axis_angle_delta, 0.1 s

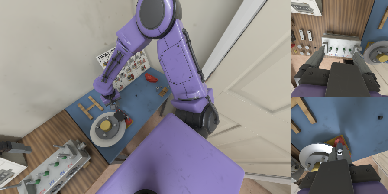R 444 -131 114, 0 1 -100, -19 -98 -1, 20. L 448 286 244, 0 0 -100, 0 -100 0, 94. Base. Head -46 56. Camera 100 -51 659, 39 -40 -83, -72 -70 0

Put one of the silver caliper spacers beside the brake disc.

right position: 0.0 0.0 -0.7; rotation: -0.40 -0.71 -0.58 0.1; gripper: 0.0
left position: 0.0 0.0 0.0
base: 0.0 0.0 0.0
head: 0.1 0.0
